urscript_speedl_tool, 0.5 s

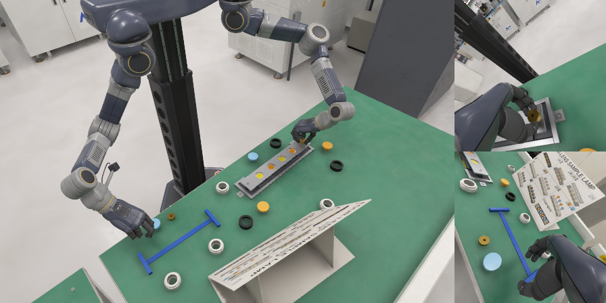R -293 810 457, 1 100 0, 95 -1 -30, 44, tips 15 17 125, 24 76 125, 6 76 126, -10 40 66, -21 39 60. L 288 856 881, -1 100 0, 83 1 -55, 16, tips 13 -32 124, 24 -65 125, 6 -62 125, -10 -43 56, -22 -42 51. Base. Camera 906, -2 72 69, 100 3 0

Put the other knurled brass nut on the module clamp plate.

speedl(in_tool([0.057, 0.020, 0.020, -0.01, 0.00, -0.66]), a=5) # right
rq_move(153) # right
set_thumb([0.001, 0.001, 0.000]) # right
set_index([0.000, 0.000, 0.000]) # right
set_middle([0.000, -0.010, 0.000]) # right
set_ring([0.000, 0.000, 0.000]) # right
set_little([0.000, 0.000, 0.000]) # right
speedl(in_tool([0.000, 0.000, 0.000, 0.00, 0.00, 0.00]), a=5) # left
rq_move(253) # left
set_thumb([0.004, 0.002, 0.000]) # left
set_index([0.000, 0.000, 0.000]) # left
set_middle([0.000, 0.000, 0.000]) # left
set_ring([0.000, 0.000, 0.000]) # left
set_little([0.000, 0.000, 0.000]) # left
set_base([0.000, 0.000, 0.000])
